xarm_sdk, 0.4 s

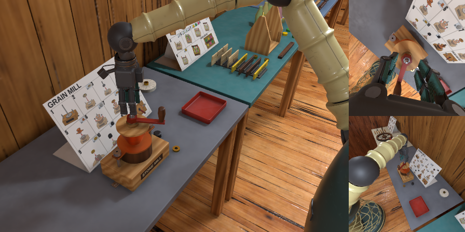R 797 -107 288, 0 0 -100, 26 -97 0, 52. Base. Camera 398 615 903, 25 -73 -63, -95 -33 0
arm.set_servo_cartesian([797.3, -106.8, 288.0, -179.8, 0.0, 14.9])
arm.set_gripper_position(393)
base.move(0.0, 0.0, 0.0)

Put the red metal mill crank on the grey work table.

arm.set_servo_cartesian([797.2, -106.2, 247.0, -179.9, 0.0, 14.9])
